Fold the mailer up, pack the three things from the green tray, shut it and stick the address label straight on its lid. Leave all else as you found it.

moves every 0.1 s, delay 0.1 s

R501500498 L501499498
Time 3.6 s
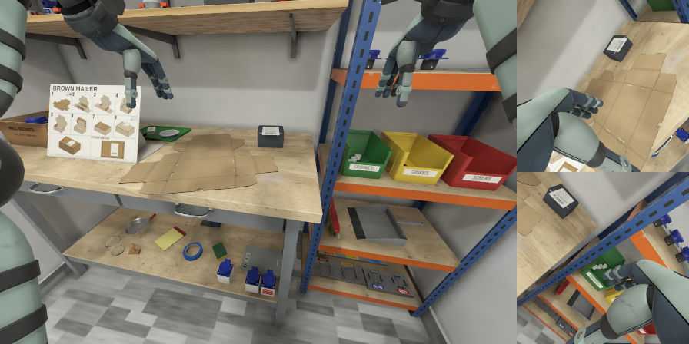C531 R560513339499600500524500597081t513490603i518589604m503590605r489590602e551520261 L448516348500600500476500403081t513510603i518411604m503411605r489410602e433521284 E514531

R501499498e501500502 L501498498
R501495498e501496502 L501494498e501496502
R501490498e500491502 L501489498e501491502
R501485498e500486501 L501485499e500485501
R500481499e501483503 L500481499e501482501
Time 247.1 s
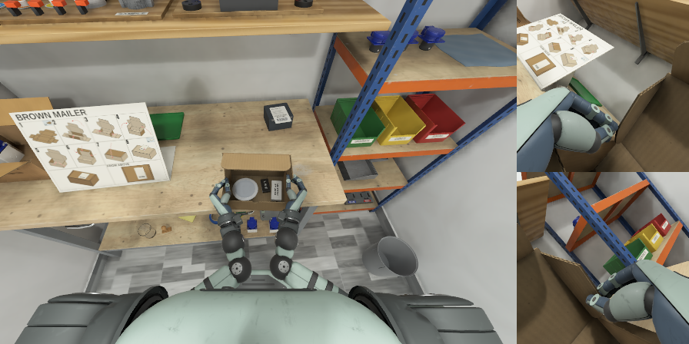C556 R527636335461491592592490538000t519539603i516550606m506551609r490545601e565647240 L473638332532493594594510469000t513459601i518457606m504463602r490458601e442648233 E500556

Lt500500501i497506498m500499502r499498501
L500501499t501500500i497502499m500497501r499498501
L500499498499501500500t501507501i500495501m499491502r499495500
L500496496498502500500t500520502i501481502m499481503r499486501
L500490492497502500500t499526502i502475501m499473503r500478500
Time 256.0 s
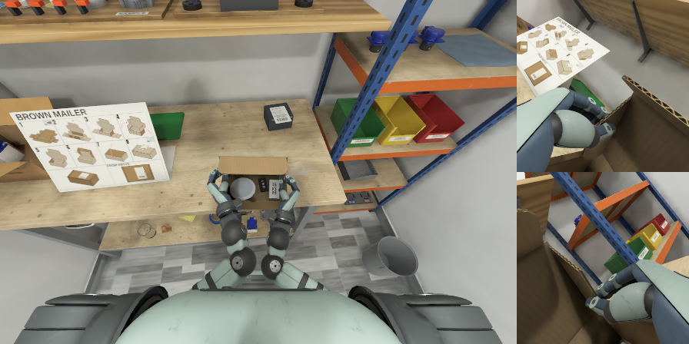C556 R521637335462491592592490538001t517537604i515549606m506551608r490545601e558648239 L474625335529501596596505471000t514458602i517445605m504445605r490448602e449648237 E500556

R492504513501493500500 L506504507500500500500e511499498
R492504512 L505504506500500500500e510499498
R492505509501494500500 L505506503500500500500
R492506506 L505507501501501500500
R492506503501496500500t503525486i502482493 L505507500t501483490m500509496
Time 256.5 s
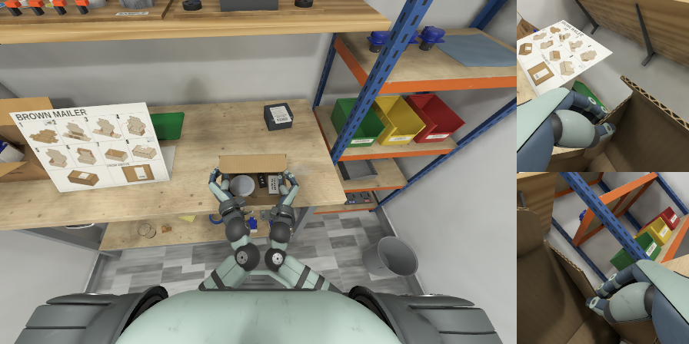C556 R521638340457489590590489542001t517537604i515549606m506551608r490545601e560648242 L474626337524499597597505476000t514457602i517445605m504445605r490448602e454648236 E500556

R492506502 L505507500
hold
R492504502500496500500i494480491m498484493
hold
Lt499483491r500502500
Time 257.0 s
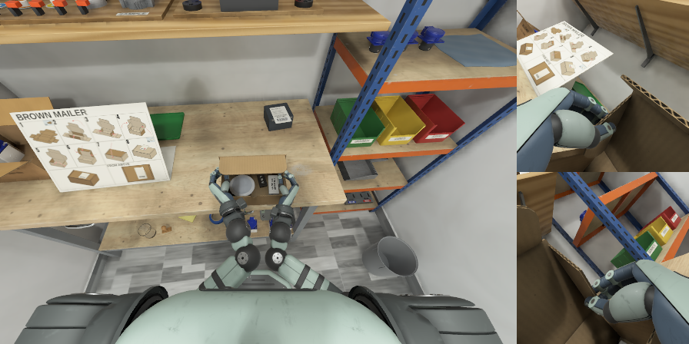C556 R521639340457488589590489542001t518537604i522550607m504551608r491546601e560648243 L474627336524498597597506476000t515457602i518445605m503445605r490448602e454648236 E500556

Rt503526485m500485494
Rt502518492i497487495m500490496r500499500 L505505501
R493503502t501504498i499497499m500498499r500499500 L503505501r500503499
R493501502t500499500i501500500m501500500r500501500 L502505500
R495499502i501500500m501501500 L500505499499503500500
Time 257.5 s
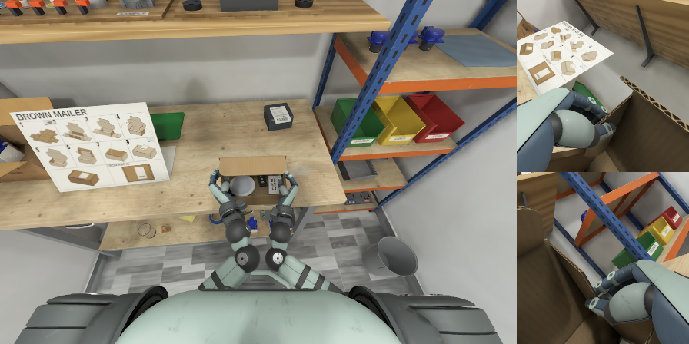C556 R521639340456488589590488543003t517535604i519551607m503551608r491547602e560648243 L474628336524498597597506476000t514458602i518445605m503445605r490448602e453648236 E500556

R497496501500498500500t501500500i501501500r500500499 L497504498
R498493501m500501500r500500499 L495504497
R499492500t501498499i501503499m500504499r500503500 L495504496499502500500
R501491496t499492500i499505499m500507499r499506500 L495504495499502501500i500514495m500506498r500504499
R502492491t497487500i499507498m500510498r499511501 L495504495499502501500t500481490
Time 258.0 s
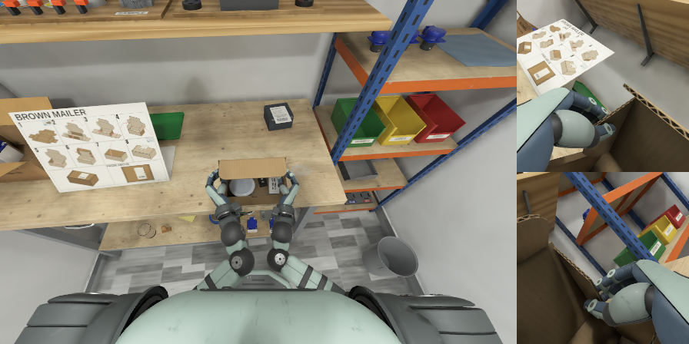C556 R521636339455489588589489544009t517533604i521555606m504555608r491550601e562647242 L471628334527498596596506473000t513459603i518448604m503447604r489448602e449648233 E500556

R504493484t497486501i497509498m500507498r499513501 L496504496500502500500
R507493478t497487500i498509499m500506498r499515500 L497504496501502500500
R511494475t498488500i498509500m500506499r500513500e514497480 L497505496501502500500t500479488m500504498r501504499
R516494475t499489500i499509501m500509500r500511500e518496479 L497505496501502501500
R524493476t499489500i500509501m500510500r500510500e527492480 L498505496500502501500
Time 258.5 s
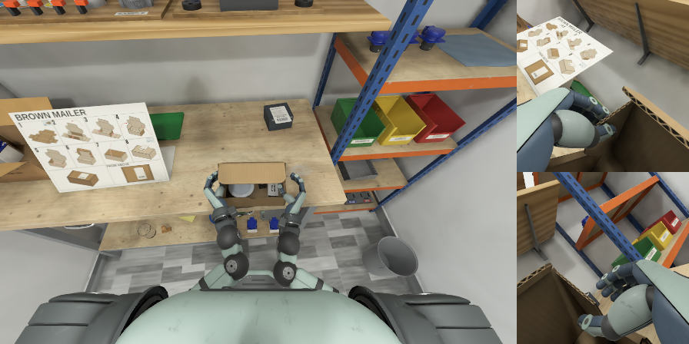C556 R525633329454489588589489545041t513513604i518568605m504566605r490570602e567647236 L470630333531497595595507470000t513459603i519448604m503448604r490449602e444648231 E500556

R529492478t500488500i500510500m500511500r500510500e531489482 L498506497500502500500
R525494484t500488500i500510500m500511500r500509500
R516497490t500488500i500508501m500511500r500510500 L499504498
R506498496t500490499i500508500m500510500r500509499 L498503499500500500500
Ri500506499r500507500
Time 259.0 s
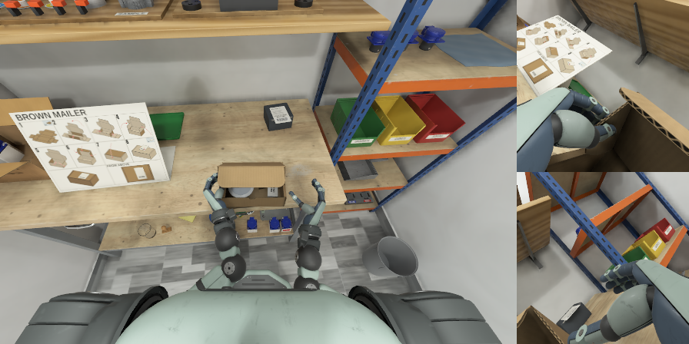C556 R536630321454489588589488545073t513496605i518582606m504582606r490584602e581642228 L470631332533496594594508468000t513459603i519448604m503448604r490449603e441647231 E500556

Rr500503500
Rr500500501
hold
Rr500499500
R500499500501498497500 L499503499
R500498500503496494500
R501496500505492489500 L498504498
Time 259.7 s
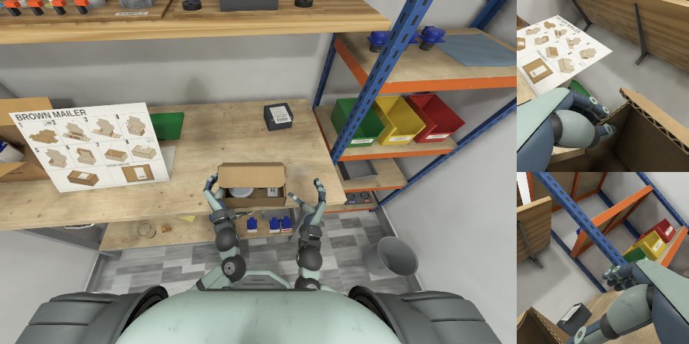C556 R537630321453489587588487546081t513491604i518588605m504588606r489589602e582641228 L470631332533495594594508468000t513459603i519448604m503448604r490449603e442647231 E500556

R501494500507488483500 L498505498500501500500
R501493500508486479500 L498505498
R501492500509485478500 L498505498
R501492501509485479500e538469513 L498506498t501479488m501504499r500505498
R501493501509486479500 L498506498
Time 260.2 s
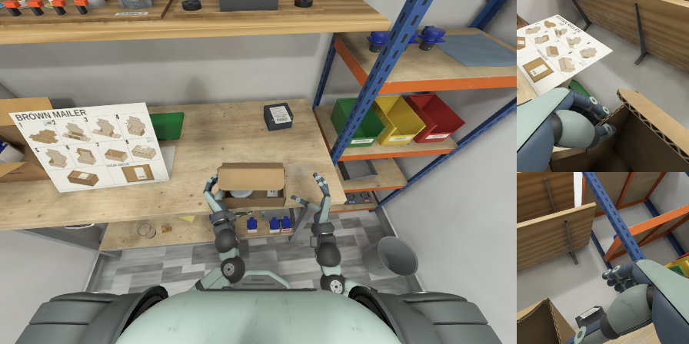C556 R537627321432496573566454559081t513491604i518588605m504588606r489589602e602630235 L470633331533495594594508467000t513459603i519448604m503448604r490449603e440647230 E500556

R500492500509486479500 L497506498500501501500
R500492501509485479500 L497506499
R499492501509485479500 L497506499
R499491501508485479500 L497506498
R499491500508485479500 L497506498
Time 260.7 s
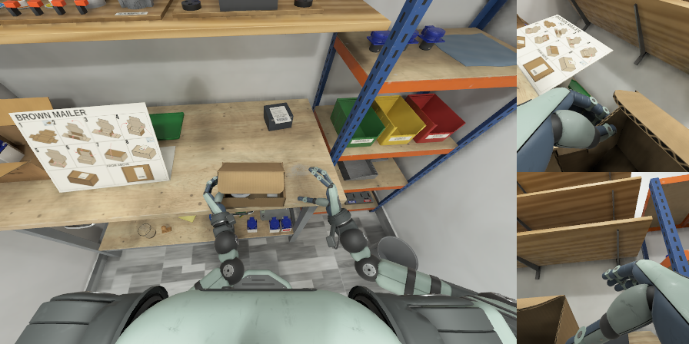C556 R538623321416517552524425562081t513491604i518588605m504588606r489589602e618611243 L470634331534494594594510467000t513459603i519448604m504448604r490450602e439647229 E500556

R499492500509485479500 L497506499500501500500
R499492500509485479500 L497506498
R498491501509485478500 L497506498e500499495
R498492501509485478500 L497506499
R499492500509485479500 L498506498
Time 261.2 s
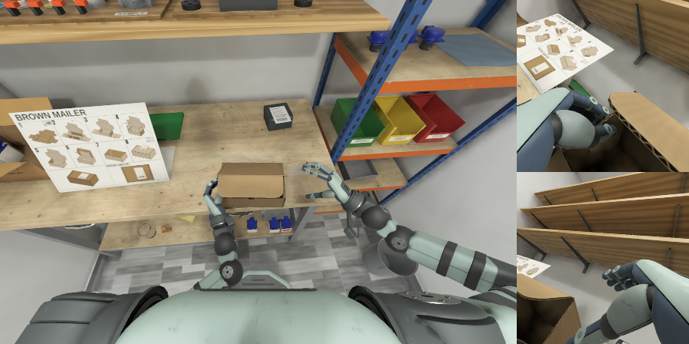C556 R538619321417544533474416548081t513491604i518588605m504588606r489589602e625592248 L469636330535493594594510466000t513460603i519449604m504448604r489450602e438647228 E500556

R497492500509485479500 L498506498500501500500
R494492501508486479500e500489511 L497506499
R484489506506487482500e496499522
R470487512502490486500e490510535 L497504499
R459490513498496486500
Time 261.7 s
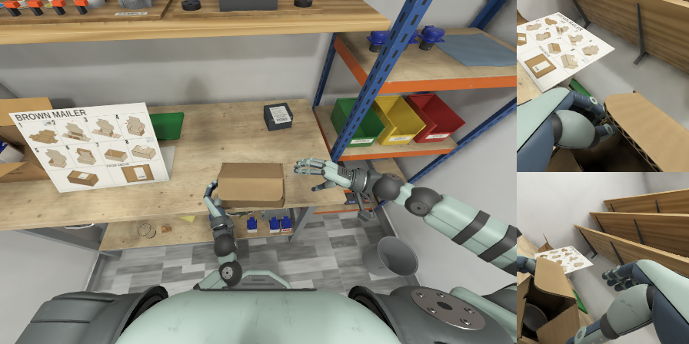C556 R535615323431569521435428523081t513491604i518588605m504588606r489589602e625585255 L469638330535492593593510466000t513460603i519449604m504448604r490450602e438647228 E500556

R454495509494504485500 Lt502478488
R453499503491511483500 L498503499
R454503499490515482500
R455505498491517481500
R456505499491517481500e444486565
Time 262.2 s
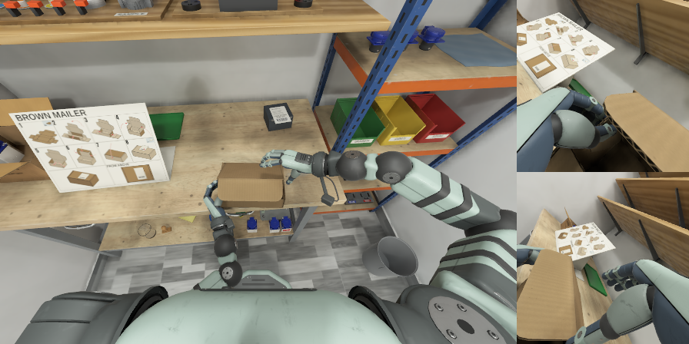C556 R512614327455588514420453539081t513491604i518588605m504588606r489589602e613590280 L469638329535492593593510466000t514460603i519449604m504448604r490450602e438647227 E500556

R456504500491517481500
R456505500491517482500e421455554
R464504499493514485500e431451535
R475502499495510489500e450462517
R487501499497506494500e471478507
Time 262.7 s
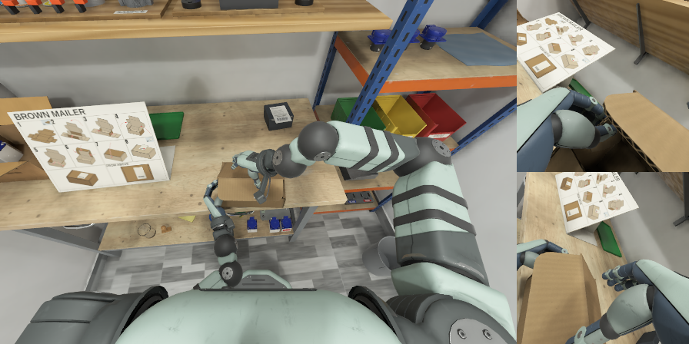C557 R490617326491599506427489567081t513491604i518588605m504588606r489589602e577572309 L470637329535492593593510466000t514460603i519449604m504448604r490450602e439647227 E500556

Re489492502
hold
hold
R499503498500500500500
R498507498500501500500e498497500
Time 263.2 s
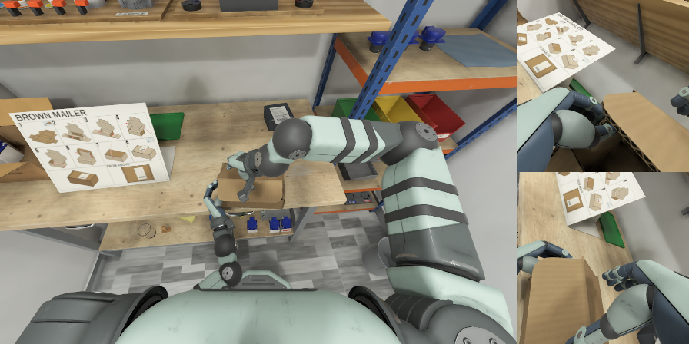C556 R487618326496600504430495571081t513491604i518588605m504588606r489589602e570567311 L469638329535492593593510466000t514460603i519449604m504448604r490450602e438647227 E500556

R498511498500502500500e497495500
R498514497500502500500e497495500
R498513497500502500500e497495500
R499508498e498497500
R499504499e500499500
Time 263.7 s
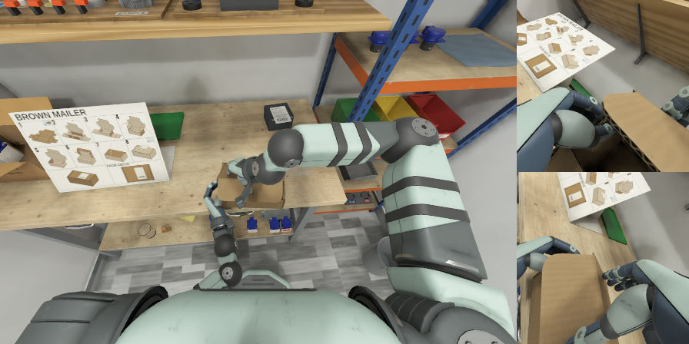C556 R486623325497600504432495573081t513491604i518588605m504588606r489589602e568564311 L469638329535492593593510466000t514460603i519449604m504448604r490450602e438647227 E500556

hold
hold
hold
L499501499t501488494i499506498m500502499r500502499
L499499499t500499500i500501500m500501500r500501500
R500500499 L499497499t500501500i500499500m500499500r500499500
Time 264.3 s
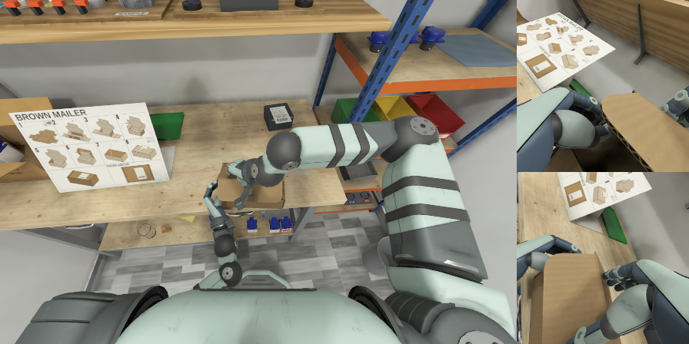C556 R486624325497600504433495574081t512490604i518588604m504588606r489589602e568564311 L469638329535492593593510466000t514460603i519449604m504448604r490450602e438647227 E500556

L499494499
L499492496t500500499i500499500m500498500r500498500
L498493491i500499500m500498500r500498500
L496495483t501504499i500495500m500495500r500495500
Rt501500500 L492496475t500514500i500490501m500491501r500492500
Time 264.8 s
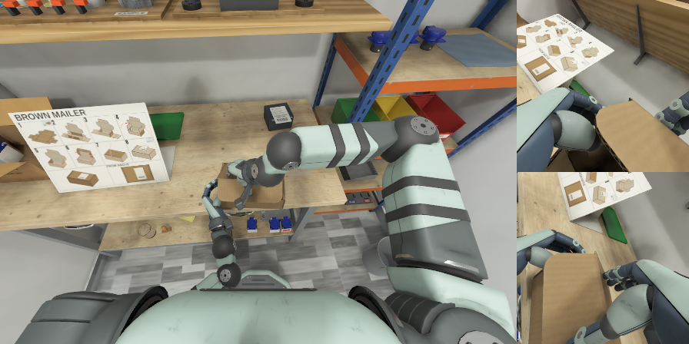C557 R486624325497600504433495574081t512490604i518589604m504588606r489589602e568564310 L469635327536493593593510465004t513463604i519447604m504446604r490448602e437646225 E500556

Ri500499500 L480496471t500522500i499487501m500489501r500491500e478491476
L471495472501501501500t499522500i499486501m500488501r500490500e467486475
Rt500502501i500498501 L470494481502505506500t500516500i499487500m500488500r500489500
Rt500508502i500495502m500498500 L474493492504509511500t500511501i499488500m500488500r500488500
Rt500514503i500491503m500496500 L483494504505513516500t500510501i499489500m500488500r500488500e444476520
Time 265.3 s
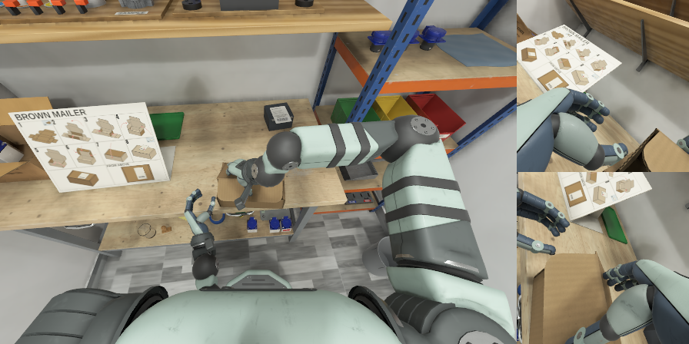C556 R486624325497600504433495574081t513490604i517589604m504588606r489589602e568563311 L458633314539494592592514462045t513488604i518429606m504431605r490434602e421639215 E500556

Rt500514503m500496500 L492496511506516520500t500510500i500492500m500489500r500489500e444473535
Rt500507501i500495501m500499500 L495496514507517521500t500510500i500492500m500489500r500489500e450468538
Rt499499500i500499500m500501500 L496495514507517521500t500511500i500489497m500489499r500489500e457464537
Rt499495499i500502500m500502500 L496494513507517522500t500511499i500488495m500489497r500489499
Rt499494499i500503499m500502500 L496494513506517522500t500510496i500488493m500489494r500489497
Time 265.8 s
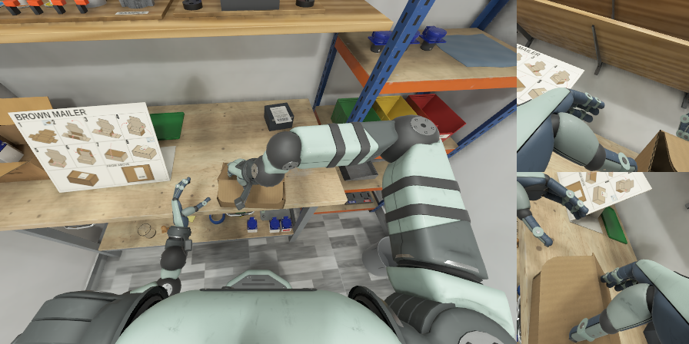C557 R486624325497600504433495574070t513501606i517582606m504585606r489589602e568563310 L453631319565503576565548442079t513504605i518413605m504412605r490415603e393623231 E500556

Rt500495499i501503499 L497494513506517522500t500511495i500488492m500489493r500491495
Rt500496499i501502499m500501500 L497494514507517522500t500511494i500488492m500489492r500490494
Rt500497499m500501500 L497494514507517522500t503512493i500488491m500489492r500490493
Ri500502500 L497494513507517522500t501511492m500491493r500489492
Rt500498500 L497494513507517522500t499511491r500492494
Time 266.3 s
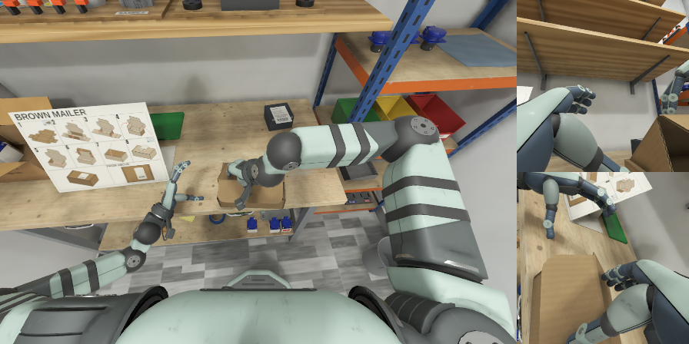C557 R486624325497600504433495574080t513494605i518586605m504587606r489589602e568564310 L451629326581527553518574435081t514521598i518394593m503395595r489399596e380603241 E500556

L498494513506517522500r500493494
Rt500499500 L498494513506517522500
L498495513507517522500
L499495513507517522500
L499495513506517522500
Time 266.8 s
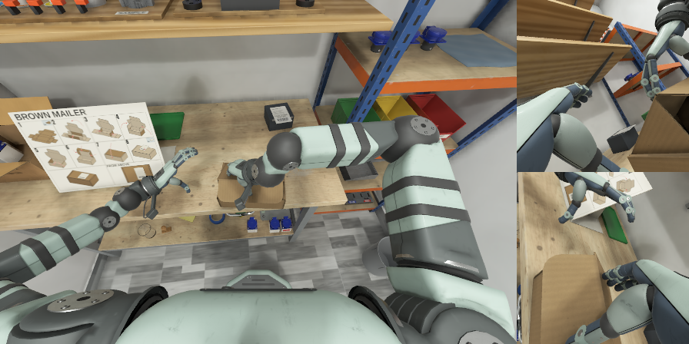C557 R486624324497600504433495574081t513492604i518588605m504587606r489589602e568563310 L448627334577555531465578448081t513531589i518390589m503389591r489389588e377592248 E500556

Rm500501500 L499495513506517522500
L500496515506516522500
L507498523504516521500
Rt500499500 L514502531501516520500
L521504537499514519500
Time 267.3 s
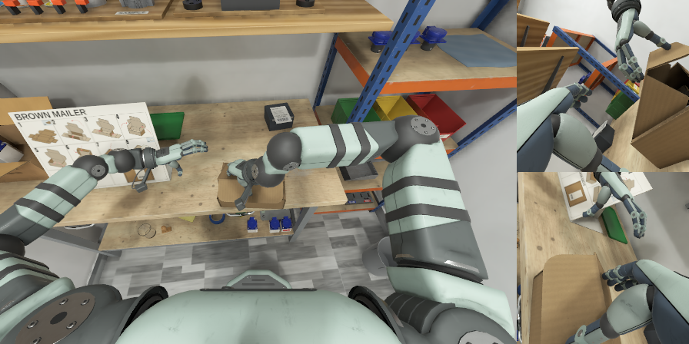C557 R486624324497600504433495574081t513492604i517588605m504588606r489589602e569563310 L448626343557580516424560474081t512531589i518390589m503389591r489389587e382589266 E500556

L525505540498512517500
L527508536498511516500
L531512528499509515500
L535516517500506513500
L537520506500503510500
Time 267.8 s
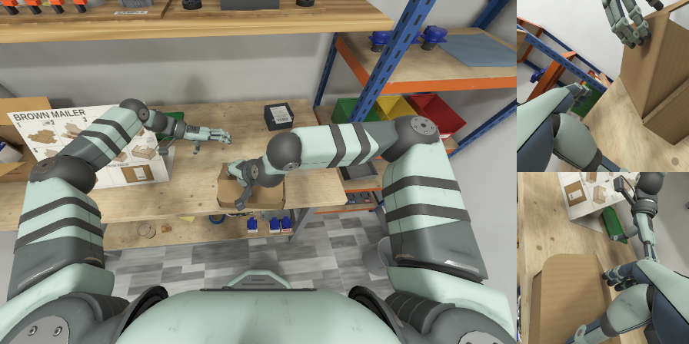C557 R486624324497600504433495574081t513491604i518588605m504588606r489589602e568563309 L460632362532595502406532493081t512531589i518390589m503389591r489389587e408577299 E500556

L538523499500502508500e531509514
L538525496500502507500e531512512
L534522496500501506500e528511509
L526515498500501505500e524505507
L516509498500501503500e518503505
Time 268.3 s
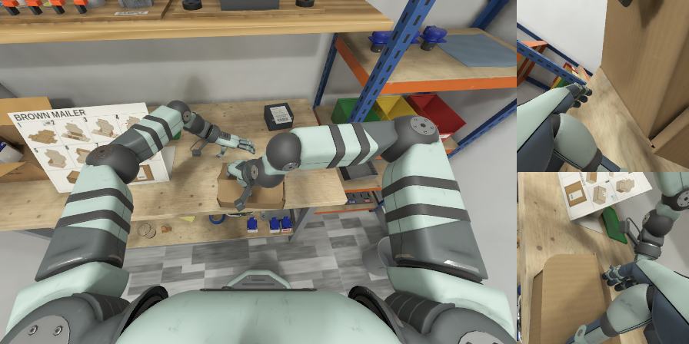C557 R486625324497600504433495574081t513491604i517588605m504588606r489589602e568563310 L479645364517599500401517498081t512531589i518390589m503389591r489389587e425581306 E500556

hold
hold
hold
hold
L501499498
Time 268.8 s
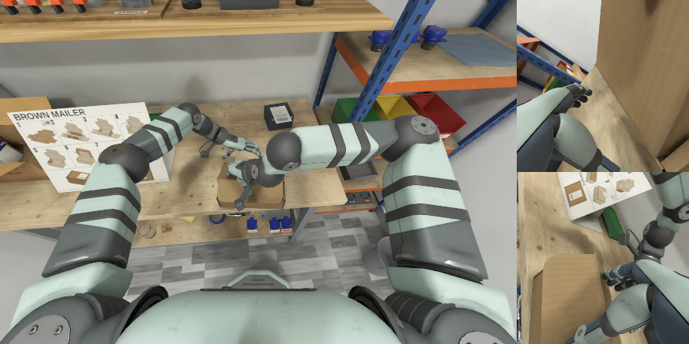C557 R486624324497600504433495574081t513491604i517588605m504588606r489589602e568563310 L483647364514599500401514499081t512531589i518390589m503389591r489389587e428581307 E500556

hold
L502498497
L502498496
hold
hold
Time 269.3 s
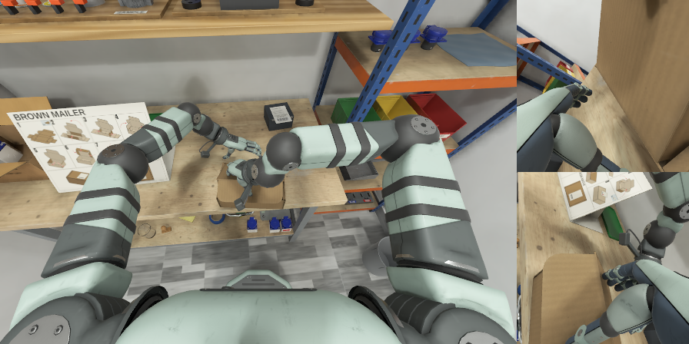C557 R486624324497600504433495574081t513491604i517588605m504588606r489589602e568563310 L483646363514599500401514499081t512531589i518390589m503389591r489389587e428581307 E500556

hold
R501500498500500501500 L502502495
R500501498501500502500 L504504490
R500502497502500502500 L504506487
R500503497503500502500 L504507486
R500506501506499505500 L503505490500499500500
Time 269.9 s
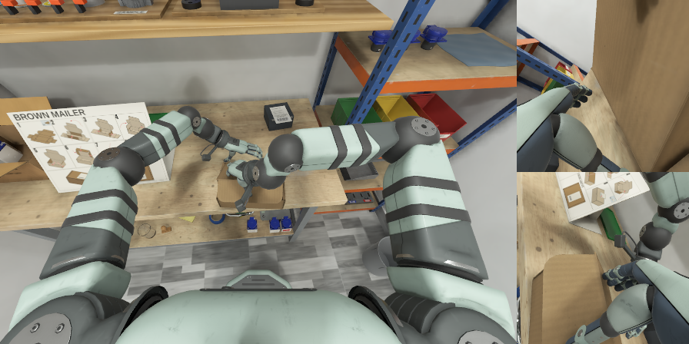C557 R486625324495600505433492574081t513491604i517588605m504588606r489589602e569564310 L485648360514599500401514499081t512531589i518390589m503389591r489389587e425583306 E500556

R501509506508499508500 L502502495
R502511510507500508500
R502512512506501506500
R501513509i500501500
R501513505502500502500 Lt499500500
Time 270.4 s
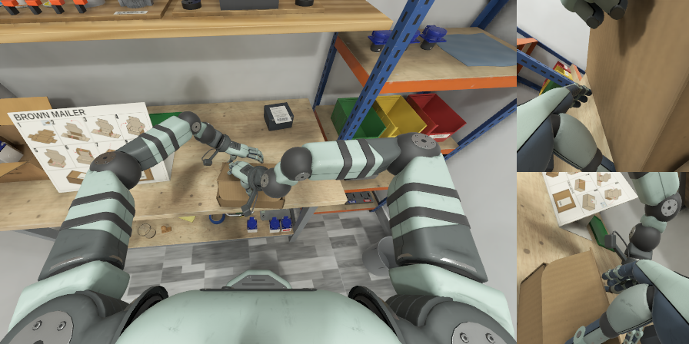C557 R486630328484597517434477572081t514488603i518588605m504588606r489589602e576574309 L485650358514599500401514499081t512531589i518390589m503389591r489389587e422585305 E500556

R500513501t498504501
R500512498t497505502 Lt501500500
R500511497500500500500t497507502
R500509498499500499500t496508502
R500505499t496508502
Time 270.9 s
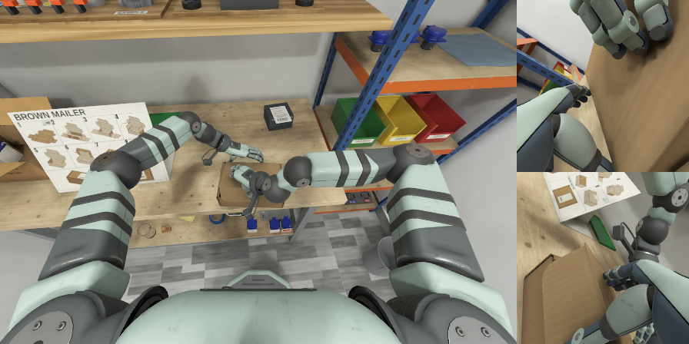C557 R486636329483597518435475572081t515486602i517589604m504588606r489589602e578580308 L485650358514599500401514499081t511531589i517390589m503389591r489389587e423585306 E500556

Rt495509503i501498501
Rm500499500 Li501500501
Rt495509502i501497501
Rt495510502i501496501 Lt502500499
Ri501495502 Lt503500499
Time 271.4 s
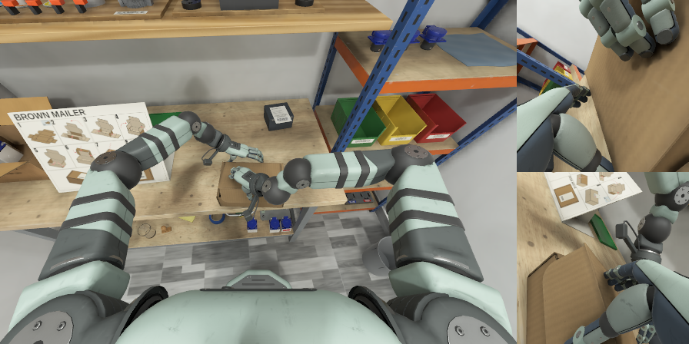C557 R486637328483597518435475572081t514488603i517591604m503590605r489589602e578580308 L485650358514599500401514499081t511531589i517390590m503389591r489389587e423585306 E500556

Rt495510502m500498500
R500500500501499500500t495510502i501494502 Lt503500500i502501500
R500496498502499501500t495511502 Lt503500500i502501499
R500491498502499501500t495511503i501494502e504500499 Lt503500500
R500486501e501494500 Lt503500500
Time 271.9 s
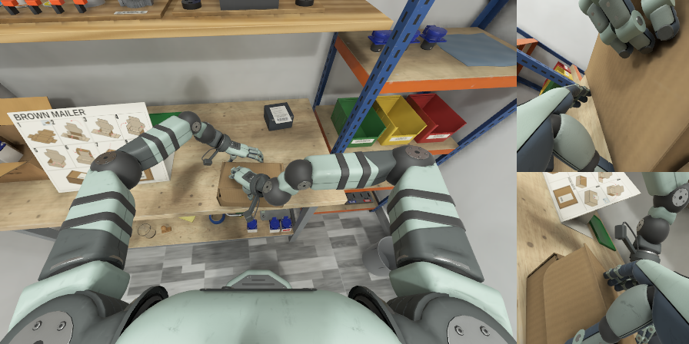C557 R486637328482596519435474571081t513489603i517589604m503588605r489589602e579580307 L485650358515599500401515499081t512531588i518390590m503389591r489389587e423585305 E500556

R499485504498500497500m500501500e493486504
R499485507496500495500 Li501499500
R498489510494500494500 Lt503500501
R499494513494500493500
R499498513495500494500t497506501i500499500
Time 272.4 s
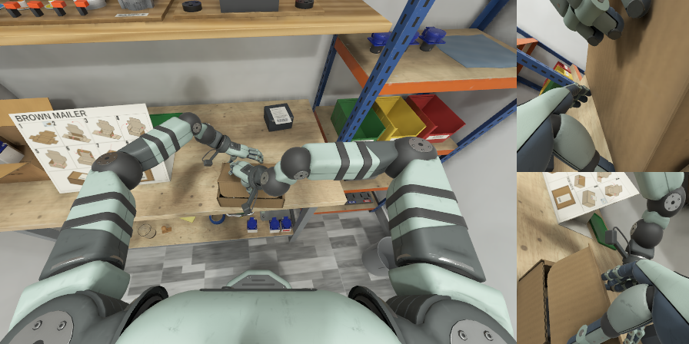C557 R486631330487598514434481573081t511492604i518586605m503589605r489589602e575574309 L485651358514599500401514499081t513531588i518390590m503389591r489389587e423585305 E500556

R500502511496500496500t498506501i501500500
R500502508497500498500i500501500 Lt503500500i502499500
hold
hold
R500501501501499500500
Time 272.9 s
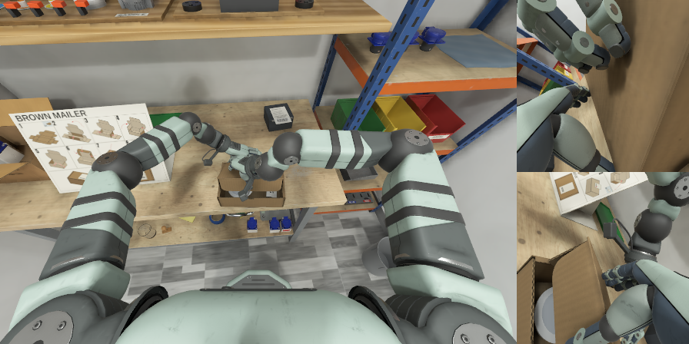C557 R486631334493600507433490574081t513490603i518587605m503589605r489589602e572571310 L485651359514599500401514498081t513531589i517390590m503389591r489389587e423585306 E500556

R501503500502499501500 Li504499499
R501506498503498503500i500500499
R501509497504498504500
R501510496504498504500
R502512495503499503500i500502499
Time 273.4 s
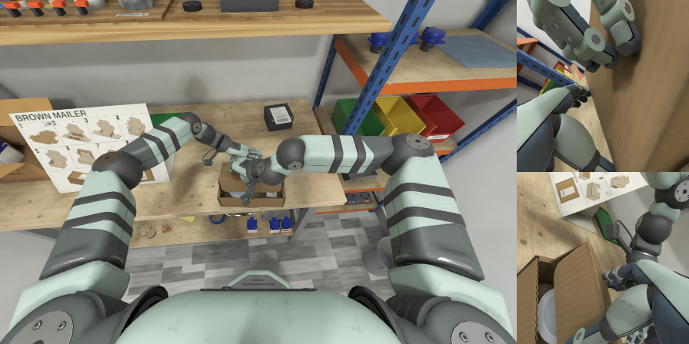C557 R486633333490599511432485572081t513490603i517587605m503589605r489589602e574574309 L485651359514599500401514498081t513531589i517390590m503389591r489389587e423585306 E500556

R502512495i501502499
R501510496t495508502 Lt502500500i504498500
R501507498500499500500i502500500
R501505499i503499501
Rt494508501i503498501 Li505499499
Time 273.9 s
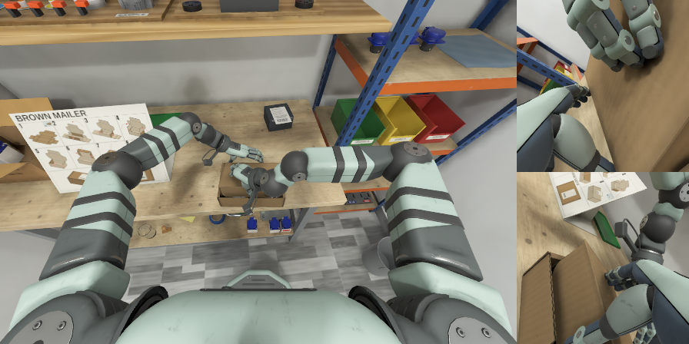C557 R486637331486598515433480571081t514490604i516590604m503589605r489589602e577579308 L485651359514599500401514498081t513531589i517390590m503389591r489389587e423585306 E500556

R500503501i504497501m500498500
Ri504495502 Li505499498
Rt494507501i504495502m501498501
Rt494507501i504494502
Rm500498501 Lt501499502i502501501m500502502r500502502
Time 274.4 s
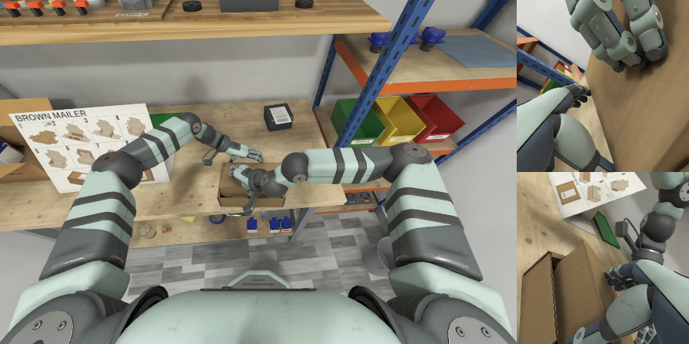C557 R486638331486598515433479571081t513492604i517591603m503590605r489589602e577579308 L485651359514599500401514498081t513531589i518390590m503389591r489389587e423585306 E500556

R501503500496499496500i504494503 Lt500495505i501505504m500505504r500505505
R502503500492501492500i503493503m500497501e485493506 Lt500492507i500508507m500508507r500508507
R503504500487503487500m500496501 Lt501489508i501511508m500510507r500510508
R504506498483504484500t493505500i503491503 Lt501491506i502512508m500511507r500511507
R505508495482503484500i502490503m499493501 L496497500i502513509m500511507r500511507
